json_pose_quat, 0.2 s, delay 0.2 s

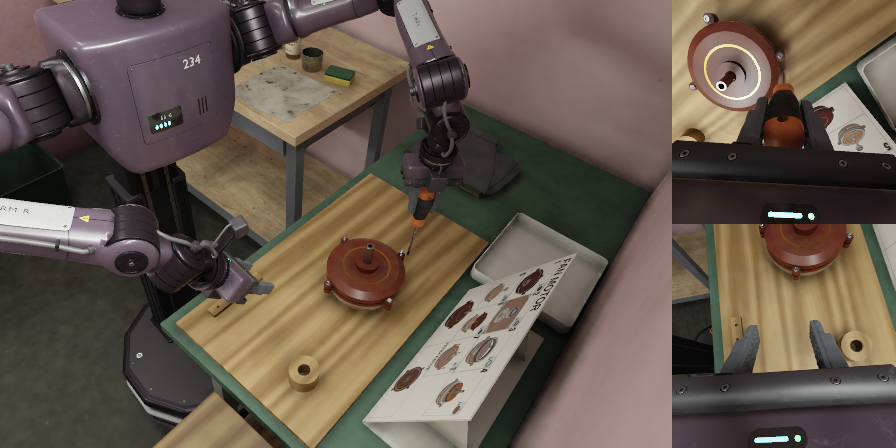R 419 -54 211, -1 67 -74, 100 0 -1, 52. L 520 295 247, 0 0 -100, 63 78 0, 33. Base. Camera 865 -371 924, -45 53 -72, 70 71 8
{"right": {"position": [0.419, -0.054, 0.211], "rotation": [0.255, -0.662, -0.659, -0.250], "gripper": 0.052}, "left": {"position": [0.520, 0.295, 0.247], "rotation": [0.002, 0.334, 0.943, 0.001], "gripper": 0.033}, "base": [0.000, 0.000, 0.000]}

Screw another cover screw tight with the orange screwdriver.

{"right": {"position": [0.419, -0.055, 0.211]}, "left": {"position": [0.503, 0.304, 0.245], "rotation": [-0.001, -0.087, 0.996, -0.002], "gripper": 0.023}}
